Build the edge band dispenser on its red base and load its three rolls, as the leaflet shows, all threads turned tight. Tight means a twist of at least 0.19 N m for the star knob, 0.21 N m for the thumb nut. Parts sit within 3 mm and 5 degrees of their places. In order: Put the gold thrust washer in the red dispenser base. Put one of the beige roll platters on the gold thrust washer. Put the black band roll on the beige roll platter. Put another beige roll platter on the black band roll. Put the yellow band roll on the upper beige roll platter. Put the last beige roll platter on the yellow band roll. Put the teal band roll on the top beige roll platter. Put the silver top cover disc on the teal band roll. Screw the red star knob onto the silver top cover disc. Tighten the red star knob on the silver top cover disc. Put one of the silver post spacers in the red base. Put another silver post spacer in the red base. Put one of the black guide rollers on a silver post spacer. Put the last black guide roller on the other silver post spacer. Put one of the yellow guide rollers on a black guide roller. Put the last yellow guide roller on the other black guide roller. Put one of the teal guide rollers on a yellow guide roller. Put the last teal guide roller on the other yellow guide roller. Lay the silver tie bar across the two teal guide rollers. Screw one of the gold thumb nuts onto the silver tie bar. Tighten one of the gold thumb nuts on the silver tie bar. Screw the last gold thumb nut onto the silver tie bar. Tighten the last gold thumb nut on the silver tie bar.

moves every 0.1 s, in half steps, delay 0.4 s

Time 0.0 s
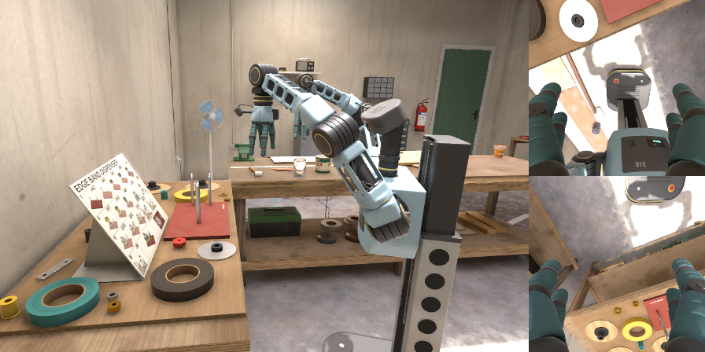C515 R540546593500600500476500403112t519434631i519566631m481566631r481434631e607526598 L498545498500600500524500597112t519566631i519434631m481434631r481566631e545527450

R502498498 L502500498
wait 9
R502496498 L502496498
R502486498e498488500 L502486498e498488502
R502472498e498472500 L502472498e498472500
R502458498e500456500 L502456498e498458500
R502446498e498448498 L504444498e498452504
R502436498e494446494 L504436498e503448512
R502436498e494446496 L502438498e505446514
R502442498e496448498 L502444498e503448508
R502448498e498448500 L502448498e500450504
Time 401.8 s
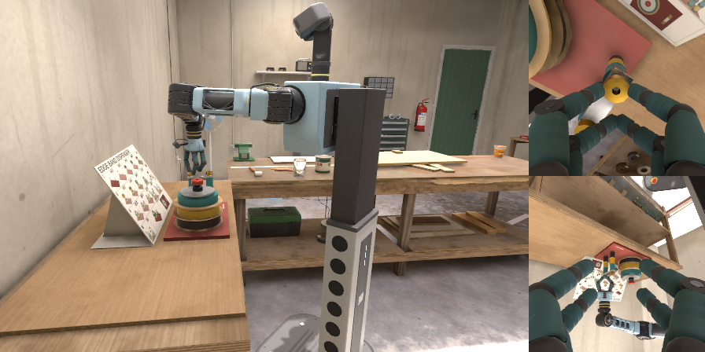C515 R530540651454574451573500431046t519469631i519531631m481530631r481469631e620507637 L429581568500600500452499588020t519517630i519481631m481496626r481505626e439509493

L490498477500634500500e499498488
L487498481500634500500e501500486
L483498483500632500500e500502494
L481498487502632500500e500504496
L479498491500632500500e500502500
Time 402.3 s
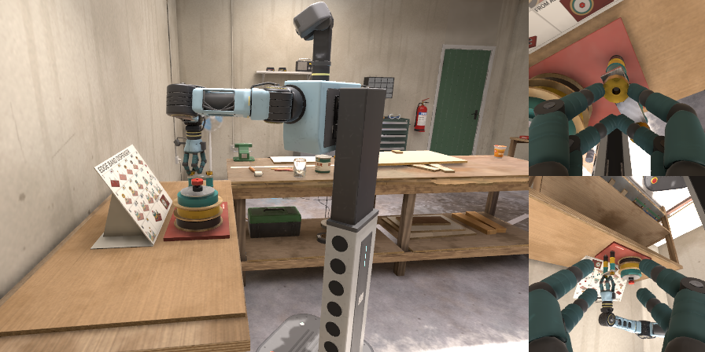C515 R530540651454574451573500431046t519469631i519531631m481530631r481469631e620508637 L429581564500600500550500586020t519517630i519481631m481496626r481505626e438509489

L478500495500632500500t500468482i500546467e500500504
L478498501500634500500
L480498505500634500500
L481498509500632500500
L485498511500620500500
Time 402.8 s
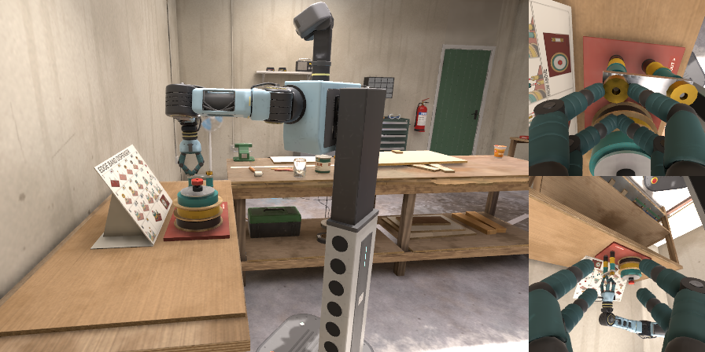C515 R530540651454574451573500431046t519469631i519531631m481530631r481469631e620507637 L425581561500600500600500503020t519517630i519481631m481496626r481505626e438510488

L489498511500604500500
L495498508502568500500
hold
L500498500500510500500
hold
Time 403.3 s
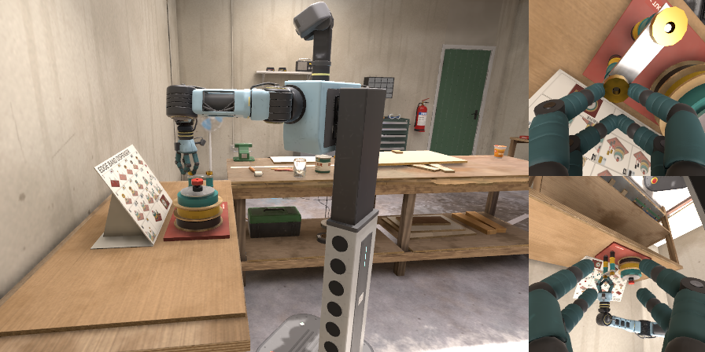C515 R530540651454574451573500431046t519469631i519531631m481530631r481469631e620507638 L421581563500600499558499418020t519517630i519481631m481496626r481505626e438511491

hold
L500498498500496500500t500475488i500537478m500524483r500476483
Lt500491497i500514495m500509495r500491495
L500498498500492498500t500501500i500499500m500499500r500501500
L502500496500488498500t500503500i500497500m500497500r500503500
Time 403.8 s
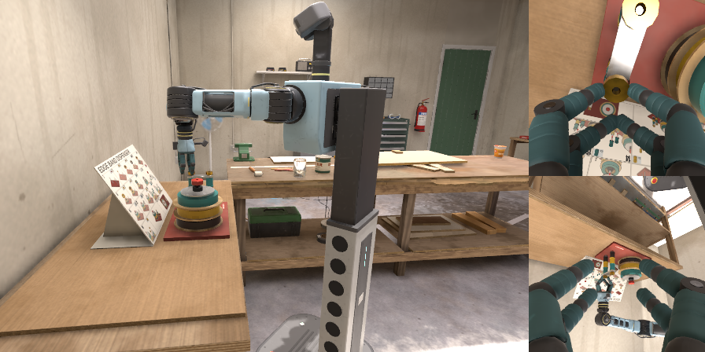C515 R530540651454574451573500431046t519469631i519531631m481530631r481469631e620507637 L420581564500600499538499408020t519517630i519481631m481496626r481505626e438511491

L504500494500466500500t500504500i500495500m500495500r500504500
L507500490500440500500t500510500i500489500m500484503r500515503
L511498485500408500500t500510500i500493500m500483504r500517504e499494488
Re498502502 L517498485500386500500t500504500i500496500m500485503r500515503e499492486
L519498485500374500500m500491502r500509502e499494490
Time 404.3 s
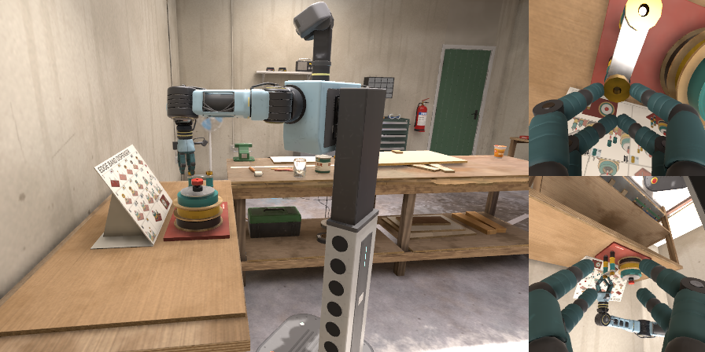C515 R530540651454574451573500431046t519469631i519531631m481530631r481469631e620507637 L420581564500600499544499410026t519521631i519479631m481493627r481508627e438511491

L521500489500368500500m500495501r500505501e499500492
L522500495500368500500m500497501e501498492
L522500499500366500500r500502500e500496500
L520498503500366500500
L518498507500366500500m500499500
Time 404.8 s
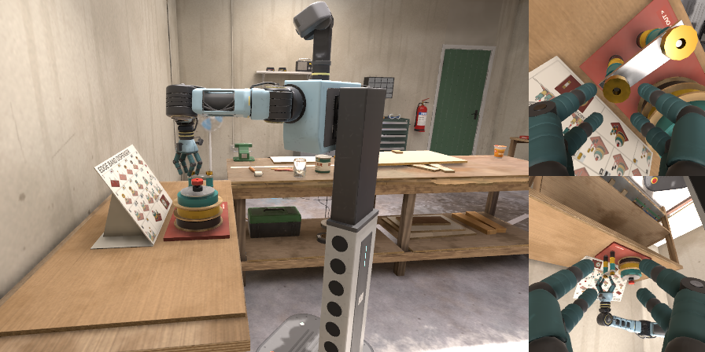C515 R530540651454574451573500431046t519469631i519531631m481530631r481469631e620507637 L423581561501600499594499466041t519529631i519471631m481475631r481525631e438510488

L517500511500368500500
L515500513500368500500
L511498515500368500500
L509498517500368500500
L503500518500366500500e501492522
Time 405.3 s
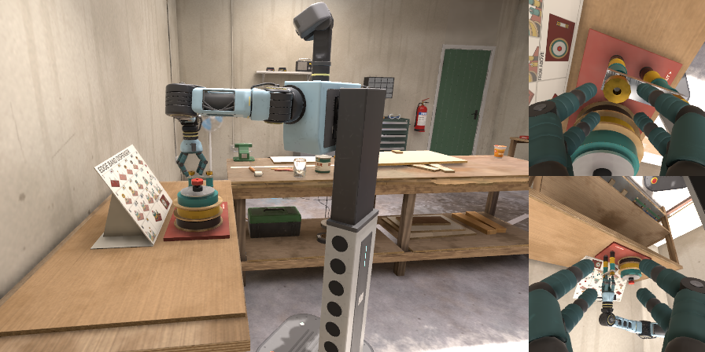C515 R530540651454574451573500431046t519469631i519531631m481530631r481469631e620508638 L427581562501600500578499562041t519528631i519471631m481473631r481528631e438510488

L499500518500366500500e502492524
Re498500502 L493498516500366500500
L491498517500368500500
L487498513500368500500
L485500509500368500500
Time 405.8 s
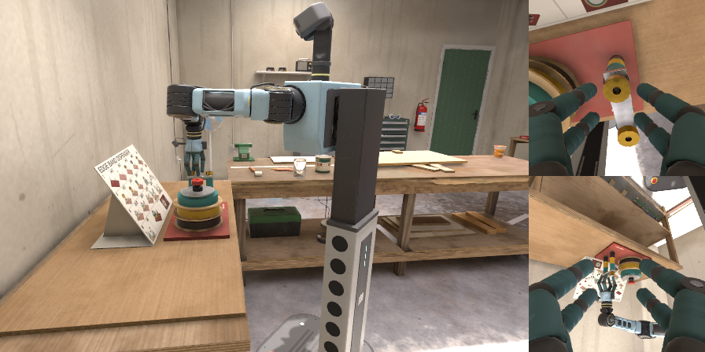C515 R530540651454574451573500431046t519469631i519531631m481530631r481469631e620508638 L429581566500600500488500599041t519528631i519471631m481472631r481528631e439509492

L482498507500368502500
L480500503500366502500
L480500497500366500500
L480500493500368500500
L481498489500368500500
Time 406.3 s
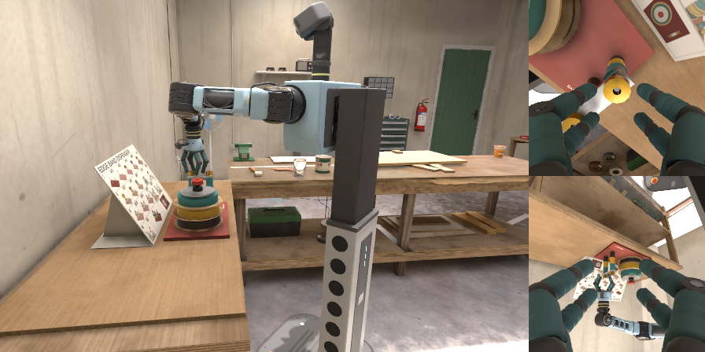C515 R530540651454574451573500431046t519469631i519531631m481530631r481469631e620508638 L427581570500600500409500542041t519528631i519471631m481472631r481528631e439508496

L483498485500370500500
L487498483500380500500
L491500485500396500500
L495500488500432500500
L497500492500466500500
